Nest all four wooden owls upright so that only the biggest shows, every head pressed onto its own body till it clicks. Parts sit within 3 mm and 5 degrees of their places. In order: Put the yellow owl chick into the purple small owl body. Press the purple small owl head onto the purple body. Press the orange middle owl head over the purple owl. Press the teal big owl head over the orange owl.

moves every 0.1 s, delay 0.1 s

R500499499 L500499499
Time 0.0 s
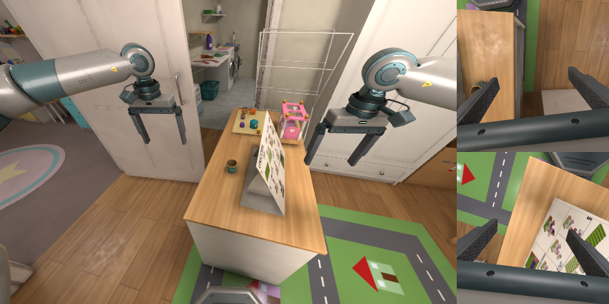C541 R582588336500600500400500502128e651534288 L443589363500600500400500502128e375533313 E502541

R502500498500503500500 L495499497500497500500
R505501496500507500500 L487499494500493500500
R509503494500511500500 L471499488500490500500
R512503491500513500500 L453499482500488500500
R517505489500514500500 L439499477500487500500
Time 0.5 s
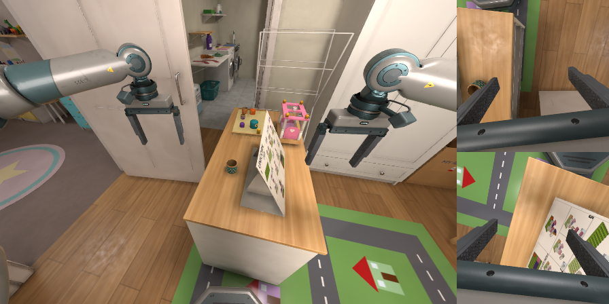C541 R583589335500600500400500508128e652535287 L440589361500600500400500497128e372534311 E502541

R522507486500514500500 L431499474500486500500
R527509484500514500500 L429499472500486500500e456509448
R530510483500514500500 L428499469500486500500
R532510482500514500500 L430499466500486500500
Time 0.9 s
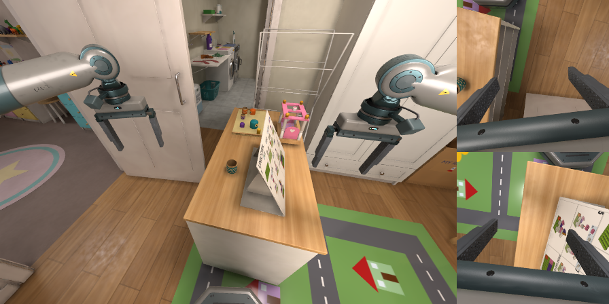C541 R590591332500600500403500522128e657537281 L421589354500600500402500482128e359537298 E502541

R533510482500514499500 L431499463500486500500
R534511481500515499500 L433500459500486501500
R534511481500515499500 L435500455499486501500
R534511481500515500500 L439500451499486501500
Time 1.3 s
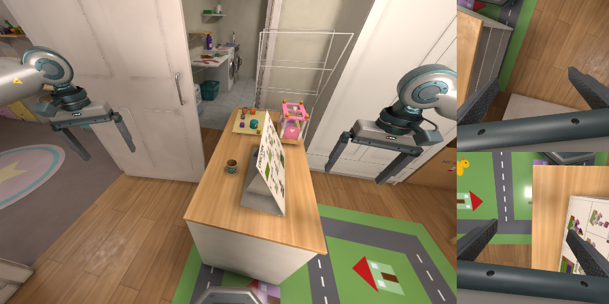C541 R601595326500600500408500539128e663543268 L397589342500600500406501466128e344542274 E502541

R534511481500514500500 L443499447500486501500
R534511481500514500500 L447499443500486500500
R534511481500514500500 L451499439500486500500
R534511481500514500500 L455499435499486500500
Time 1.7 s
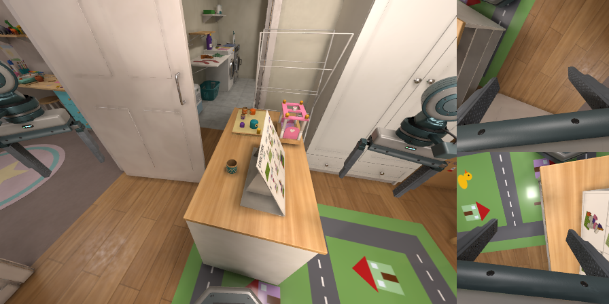C541 R610598321500600500414500551128e666546259 L381589328500600501411500454128e339547259 E502541

R534511481500514500500 L460499433499486501500
R533510482500514499500 L467500434499487501500
R530510483500513499500 L473500438499488501500
R528509485500512499500 L478500441499489500500
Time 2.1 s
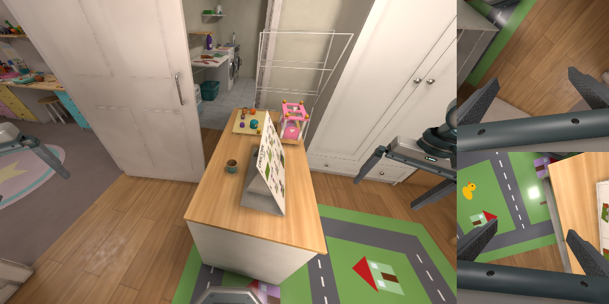C541 R621602316499600500423500563128e669550248 L368589309500600501419500442128e336555237 E502541

R527509485500511500500 L482500439499489500500e505511440
R529509484500512500500 L484500433500488500500e510504427
R531510483500513500500 L487499427500487500500e516493417
R531510482500514500500 L489499423500486500500e523484409
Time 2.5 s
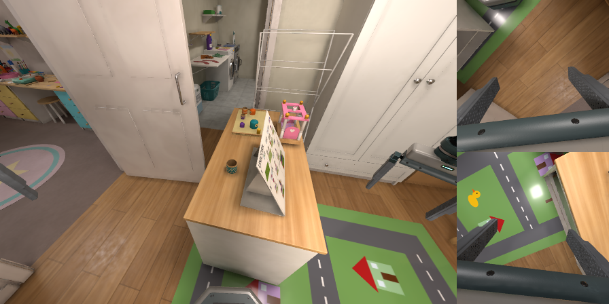C541 R629605312500600500432500573128e670553239 L362590290500600500427500432128e337559218 E502541

R528509484500514500500 L492498422499486500500e533472405
R524507487500515499500 L494498424499486500500e542462404
R519506490500515499500 L496498436499486500500e543460417
R515504492500514499500 L497498450500487500500e540463437
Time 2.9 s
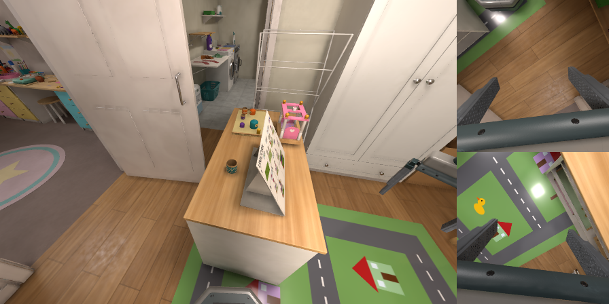C541 R639608307500600500445500584128e670556229 L359589264500600500439500421128e350550182 E502541

R510503494500511500500 L498499468500490500500e529473459
hold
hold
hold
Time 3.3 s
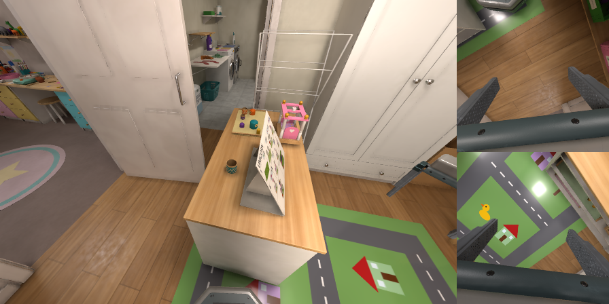C541 R642609305500600500455500589128e670557227 L358589254500600501447500415128e356544173 E502541

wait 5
R499499499
hold
hold
hold
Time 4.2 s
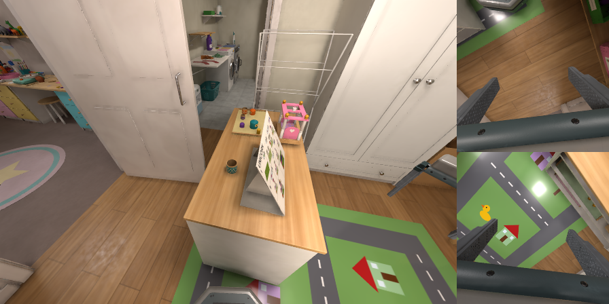C541 R642609305500600500455500589128e670557227 L358589254500600500448500415128e357543172 E502541

hold
R500497500e500500500 L500497499e500496501
R500491500e500495500 L500491499e500491501
R500484499e500486500 L500484499e500483501
R500476499e500477500 L500476500e500475501
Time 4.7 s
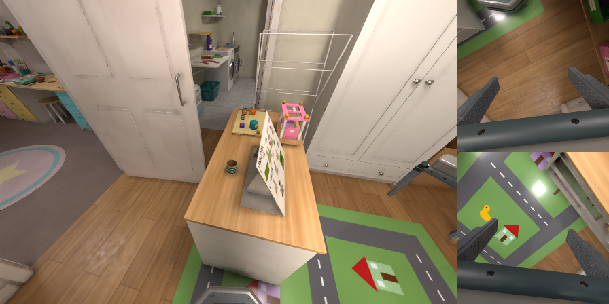C541 R642609305500600500455500589128e670558227 L358589254500600500448500415128e357544172 E502541

R500468499e500471500 L500469500e499470501
R500463499e500469501 L500464500e499467502
R500463500e500468501 L500463499e499467502
R500464500e500468501 L500464499e499467501
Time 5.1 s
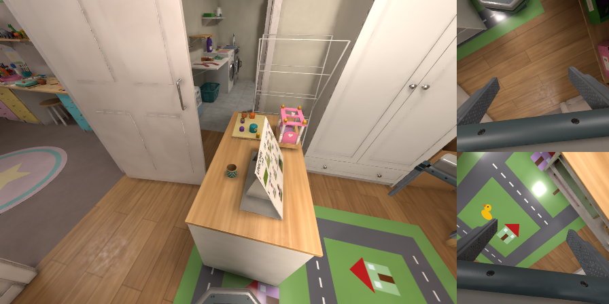C541 R642608305500600500455500589128e670559227 L358588254500600500448500415128e357544172 E502541

R500467500e500467500 L500467499e500467501
R499467499e500467500 L500467500e500467501
R499469499e500468500 L499469500e500468500
R499467499e500468500 L499468499e500468501
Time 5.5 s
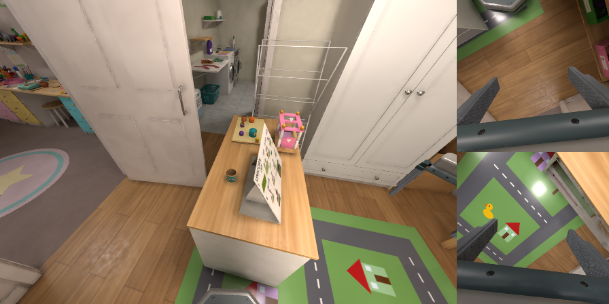C541 R642607305500600500455500589128e670559227 L358588254500600500448500415128e357544172 E502541

R500468500e500468500 L499469499e500468500
R500468500e500468500 L500468499e500468500
R500469500e500468500 L500469499e500468500
R500472500e500469499 L500473500e500469500
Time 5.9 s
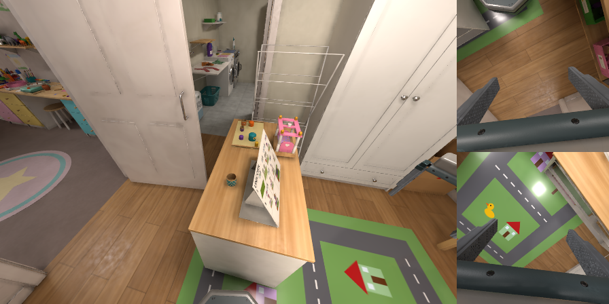C541 R642608305500600500455500589128e670559227 L358588254500600500448500415128e357544172 E502541

R500479499e500474499 L500479500e500475500
R500487499
L500494499
hold
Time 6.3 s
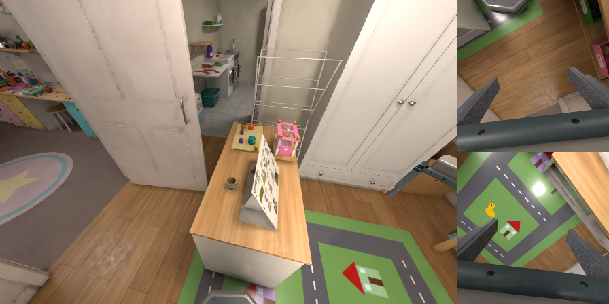C541 R642610305500600500455500589128e670558227 L358590254500600500448500415128e357544172 E502541

hold
hold
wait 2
B500503500
B501509499
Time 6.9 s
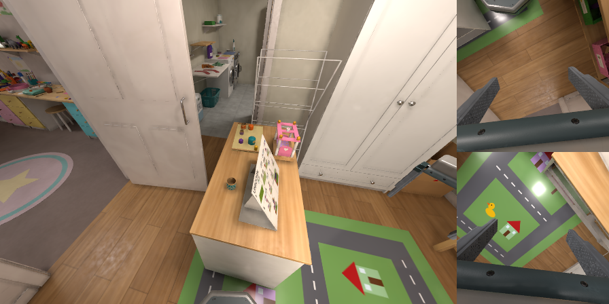C541 R642609305500600500455500589128e670558227 L358590254500600500448500415128e357544172 E502541

B502518497
B503526496
B504533495
B505539494
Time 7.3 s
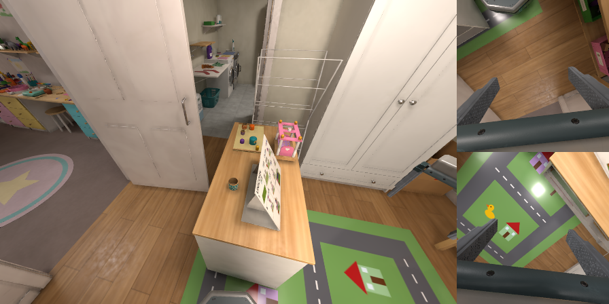C541 R641610305499600500455500589128e668558227 L358589254500600500448500415128e355544172 E502541

B506546493
B506552492
B507557491
B507561490
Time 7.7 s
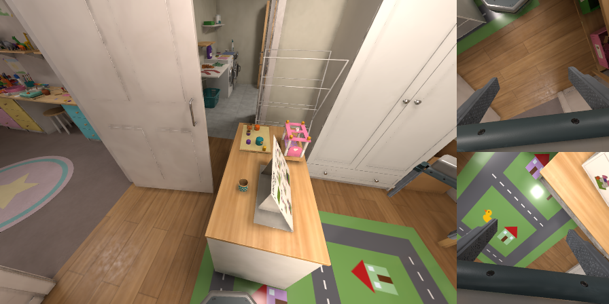C541 R642609305500600500455500589128e669558227 L358589254500600500448500415128e356544172 E502541

B508566490
B508569490
B509572489
B509574489
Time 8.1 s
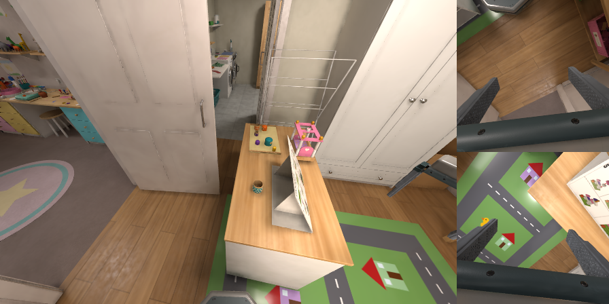C541 R642609305500600500455500589128e670558227 L358589254500600500448500415128e356544172 E502541

B509575489
B509574489
B509573488
B509572488
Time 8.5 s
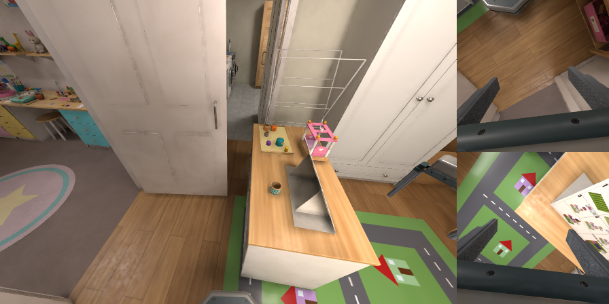C541 R642609305500600500455500589128e670558227 L358590254500600500448500415128e357544172 E502541

B508570489
B508567490
B507563491
B507559491
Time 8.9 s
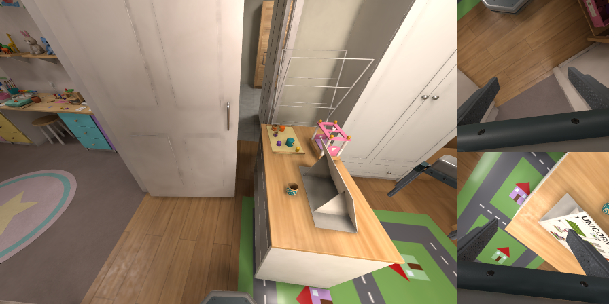C541 R642609305500600500455500589128e670558227 L358590254500600500448500415128e357544172 E502541

B507554492
B506548493
B505541494
B504534494
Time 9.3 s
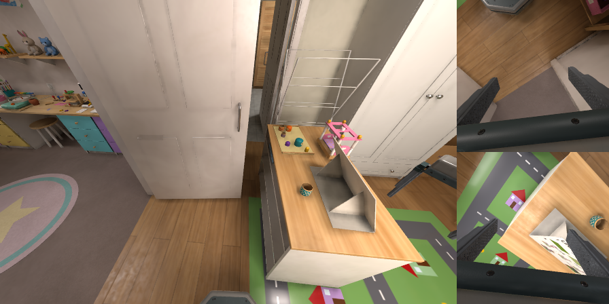C541 R642609305500600500455500589128e669558226 L358590254500600500448500415128e356544172 E502541

B503527495
B502520497
B501512499
hold
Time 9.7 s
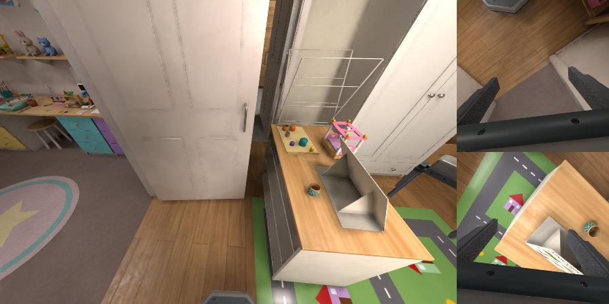C541 R642609305500600500455500589128e671558227 L359590254500600500448500415128e358544172 E502541

B504501500
B510501500
B517502499
B524503499
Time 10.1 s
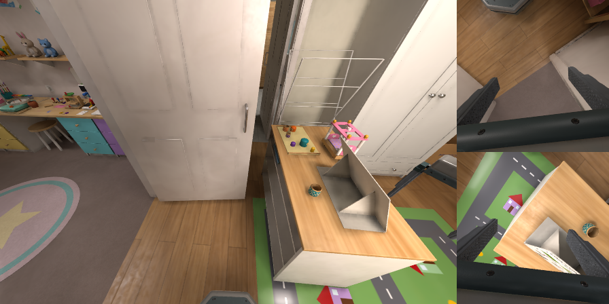C541 R642609305500600500455500589128e670558228 L358589254500600501448501415128e356544173 E502541

L498501503499500500500 B531504500
B537505500
B543505500
B549506500
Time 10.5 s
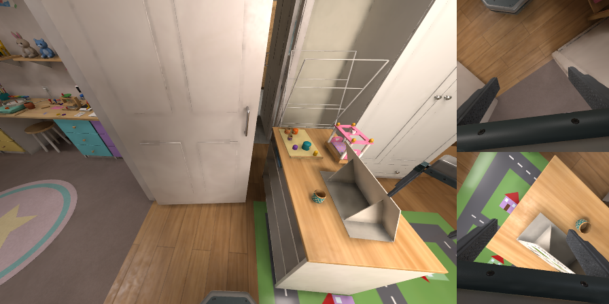C541 R642609305500600500455500589128e670558227 L358590254500600500448500415128e357543172 E502541

B554506500
B558507499
B562507499
B566508500
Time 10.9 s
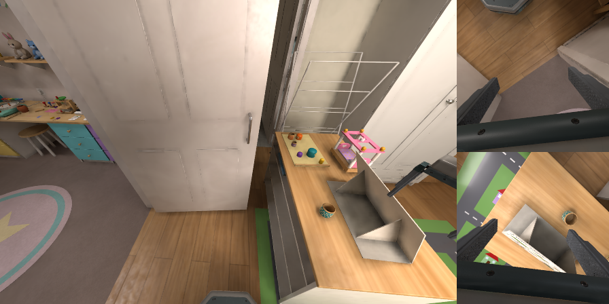C541 R642609305500600500455500589128e670558227 L358589254500600500448500415128e357543172 E502541

B569508500
B572509500
B574509499
B575509499
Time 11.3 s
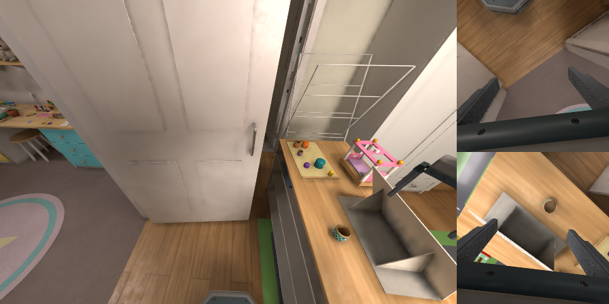C541 R642609305500600500455500589128e670558227 L358589254500600500448500415128e357543172 E502541

B575509499
B576509500
B575509500
B574509500
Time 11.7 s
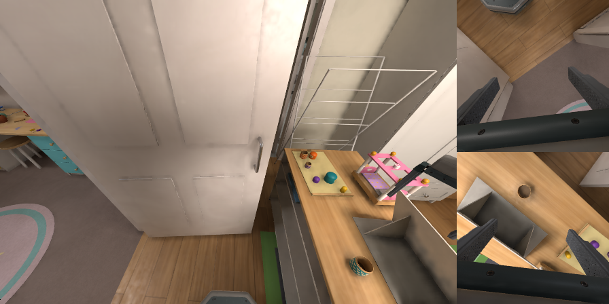C541 R642609305500600500455500589128e670558227 L358589254500600500448500415128e357543172 E502541

B572509499
B569508499
B566508500
B562508500
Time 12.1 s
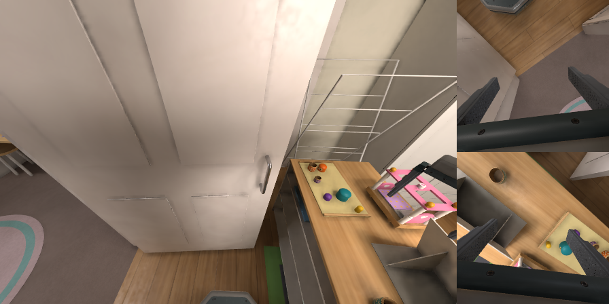C541 R642609305500600500455500589128e670558226 L358590254500600500448500415128e357543171 E502541

B558507500
B553506499
B548506500
B543505500
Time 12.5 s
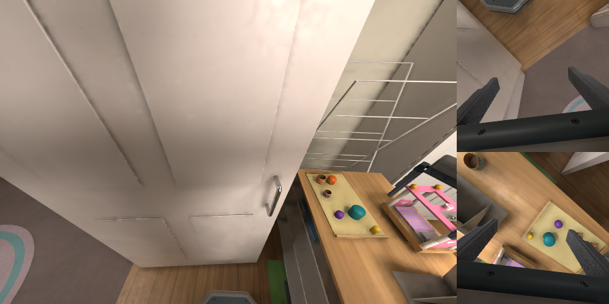C541 R642609305500600500455500589128e670558228 L358589253500600500448500415128e357543174 E502541

B537504500
B531503499
B524503500
B517502500
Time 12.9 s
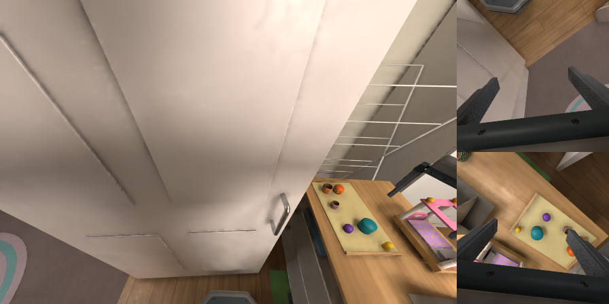C541 R642609305500600500455500589128e670558226 L358589253500600500448500415128e357543171 E502541

B510501500
hold
hold
hold
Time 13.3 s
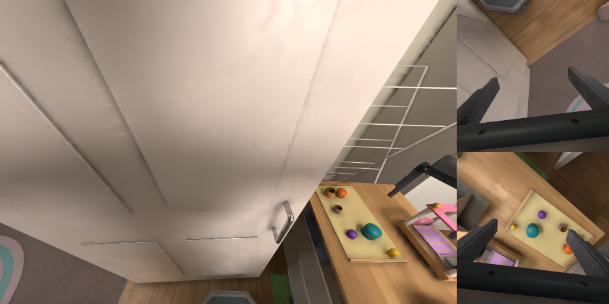C541 R642609305500600500455500589128e670558226 L358589253500600500448500415128e357543171 E502541

hold
hold
hold
hold
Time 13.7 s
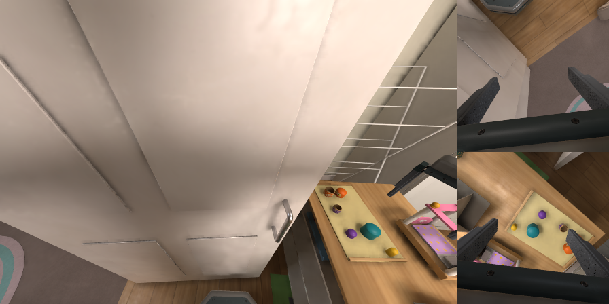C541 R642609305500600500455500589128e670558227 L358589254500600500448500415128e357543172 E502541

hold
hold
E490501
E467504
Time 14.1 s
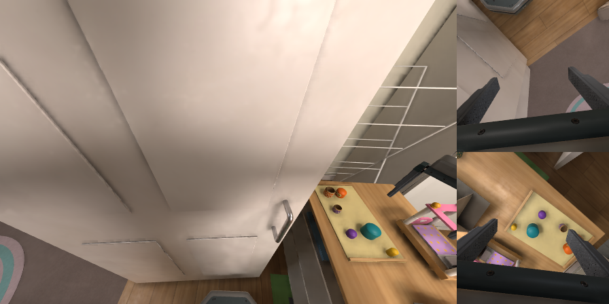C541 R642609305500600500455500589128e670558227 L358589254500600500448500415128e357543172 E502541

E435509
E401513
E373517
E355519
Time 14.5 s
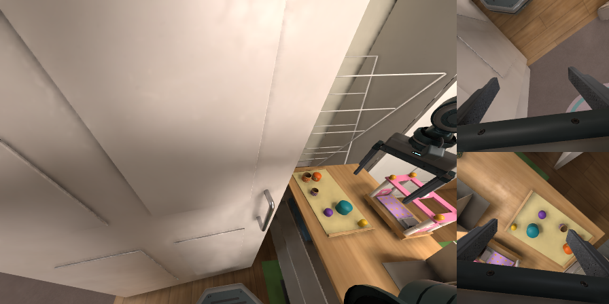C543 R623609333500600500438500578128e667557262 L356589223500600500467500406128e372543143 E490543

E350520
E357519
E375516
E404512
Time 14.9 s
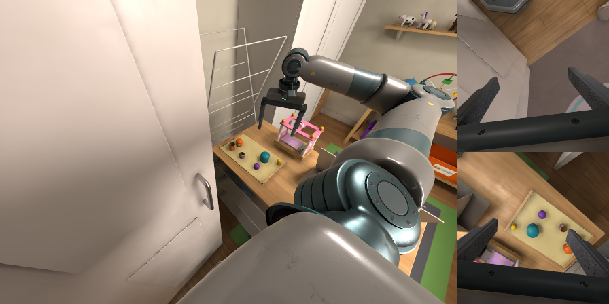C547 R542607384500600500404500528128e618556351 L386587141500600500527500404128e444541084 E455547

E440508
hold
hold
hold
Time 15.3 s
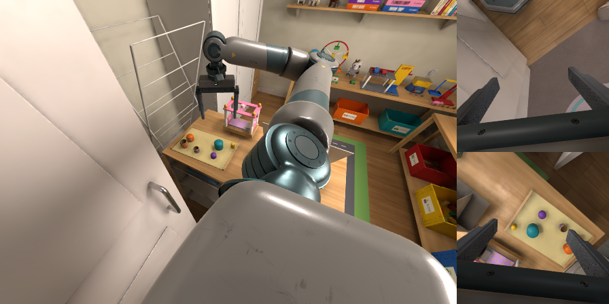C550 R490606389500600500400500496128e573555382 L421586109500600500557500418128e495540074 E436550

hold
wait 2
R503506504500501500460
R505515509500502500460
R511529518500503500460
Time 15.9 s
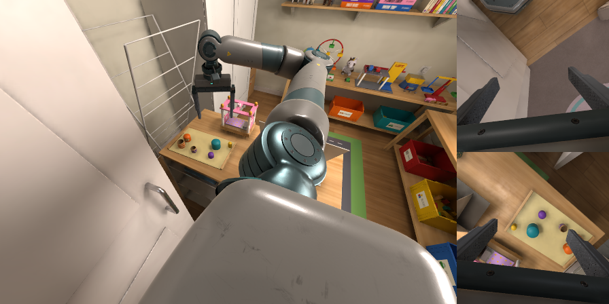C550 R488607389500600500400500495108e571555383 L422586108500600500558500418128e497540074 E435550

R515541527500504500460
R520550534500504500462
R522555539500504500500
R523558540501504500500
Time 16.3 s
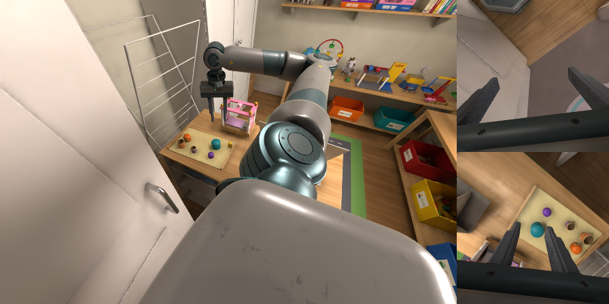C550 R491617396500600499400500498045e574556381 L422586108500600500558500418128e497540074 E435550

R522559540e507506495
R521560538501503500500
R520562536501504501500
R518565531501504500500
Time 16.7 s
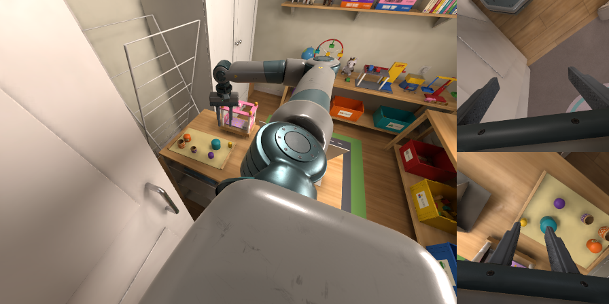C550 R499638409500600499400500502045e576557380 L422586108500600500558500418128e497540074 E435550

R516567527501504500500
R512568521501503500500
R509566516501504500500
R506555510501504501500
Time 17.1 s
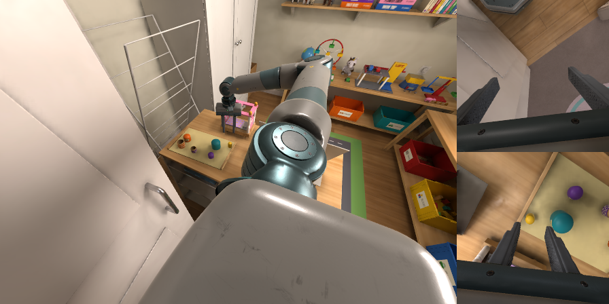C550 R503656417500600499400500506045e572557382 L422586108500600500558500418128e497540074 E435550

R503542505
R502525502501502501500
hold
R501503499501501500500
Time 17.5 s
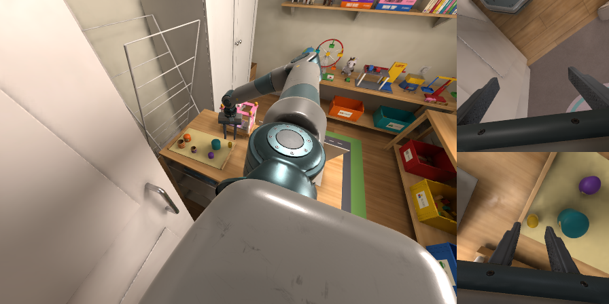C550 R504672420500600500400500510045e565557385 L422586107500600500558500418128e497540073 E435550

R500500499
hold
hold
R500506500
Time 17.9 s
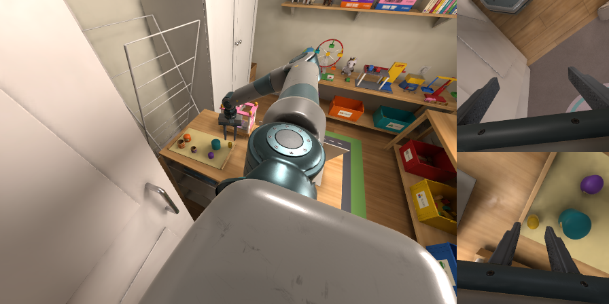C550 R504673420500600500401500510045e565557385 L422586108500600500558500418128e497540074 E435550

R500514500
R500523500
R500528500
R500525499
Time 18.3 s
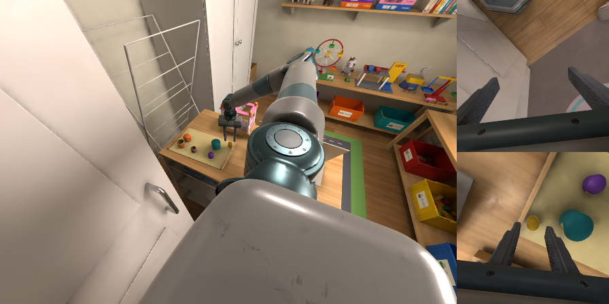C550 R504676420500600500401500510045e563557386 L422586108500600500558500418128e497540074 E435550

R500518500500500500500
R500509499
hold
hold
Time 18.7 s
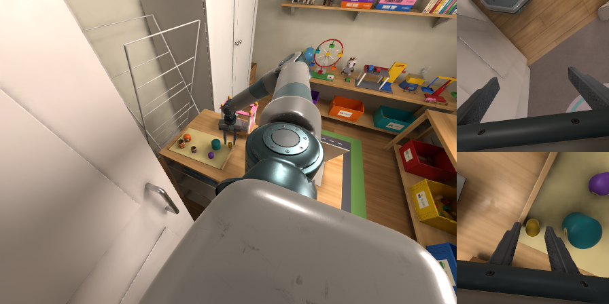C550 R504683420500600500401500510045e558558388 L422586108500600500558500418128e497540073 E435550

R501500500500500500468
hold
hold
hold
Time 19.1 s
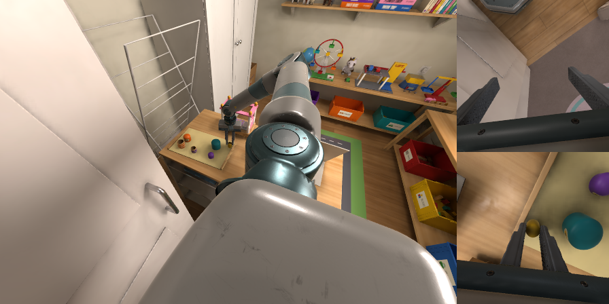C550 R504683420500600500401500510025e558558388 L422586108500600500558500418128e497540074 E435550

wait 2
R500492499
R499483499
R491467498
R481456496
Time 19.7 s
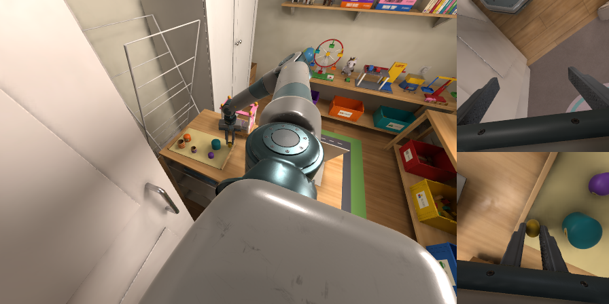C550 R504681420500600500401500510025e560558387 L422586107500600500558500418128e497540073 E435550

R467452493
R454456491
R443464489
R436472488
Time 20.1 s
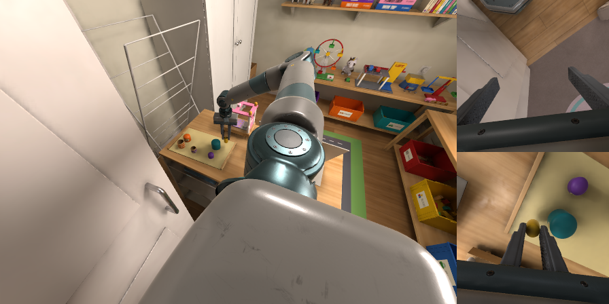C550 R496669418500600500401500510025e561557387 L422586108500600500558500418128e497540074 E435550

R433481487
R431487487
R430493487
R430498487
